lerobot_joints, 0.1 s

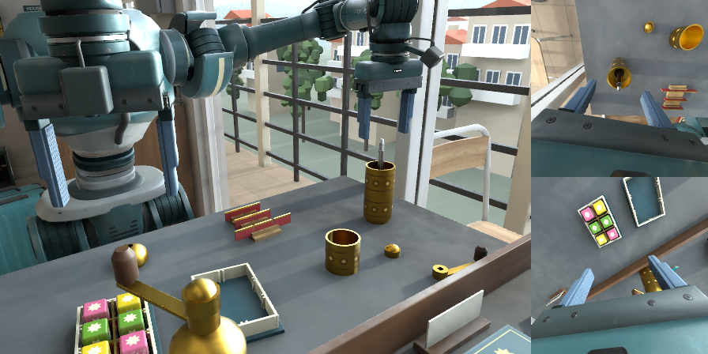R joints 117 27 -106 84 -67 90 -99, 502 -122 240, 1 0 -100, 45 89 0, 92. L joints 126 71 -119 103 -78 93 14, 418 385 187, -1 0 -100, -27 -96 0, 76. Torso joints 390. Base. Camera 878 -215 382, -76 54 -36, 59 80 -4
{"right_j1.pos": 116.8, "right_j2.pos": 26.9, "right_j3.pos": -105.6, "right_j4.pos": 83.7, "right_j5.pos": -66.6, "right_j6.pos": 89.8, "right_j7.pos": -99.5, "right_grip.pos": 84, "left_j1.pos": 126.0, "left_j2.pos": 70.9, "left_j3.pos": -119.0, "left_j4.pos": 103.4, "left_j5.pos": -77.7, "left_j6.pos": 93.3, "left_j7.pos": 14.1, "left_grip.pos": 69, "t1.pos": 390.2, "forward.pos": 0.0, "left.pos": 0.0, "turn_left.pos": 0.0}

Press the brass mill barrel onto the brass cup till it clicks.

{"right_j1.pos": 116.8, "right_j2.pos": 26.9, "right_j3.pos": -105.6, "right_j4.pos": 83.7, "right_j5.pos": -66.6, "right_j6.pos": 89.9, "right_j7.pos": -99.5, "right_grip.pos": 84, "left_j1.pos": 125.8, "left_j2.pos": 71.0, "left_j3.pos": -119.1, "left_j4.pos": 103.5, "left_j5.pos": -77.8, "left_j6.pos": 93.0, "left_j7.pos": 14.1, "left_grip.pos": 69, "t1.pos": 390.2, "forward.pos": -0.1, "left.pos": 0.1, "turn_left.pos": 0.0}
